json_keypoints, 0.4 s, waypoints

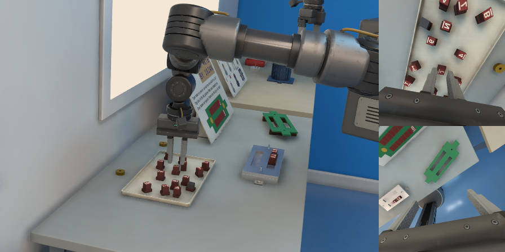R 466 -341 333, 0 0 -100, 0 -100 0, 110. L 533 283 51, 0 -1 -100, 87 49 -1, 23. Camera -222 1287 561, 55 -77 -31, -80 -60 7
{"right": {"points": [465.7, -341.1, 452.6, 465.7, -276.1, 332.6, 465.6, -406.1, 332.6]}, "left": {"points": [533.5, 284.0, 170.8, 551.9, 293.7, 50.6, 514.3, 272.6, 50.9]}}

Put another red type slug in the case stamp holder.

{"right": {"points": [465.7, -341.7, 452.4, 465.8, -276.6, 332.4, 465.7, -406.6, 332.4]}, "left": {"points": [533.0, 283.1, 147.8, 551.4, 292.9, 27.7, 513.8, 271.8, 28.0]}}
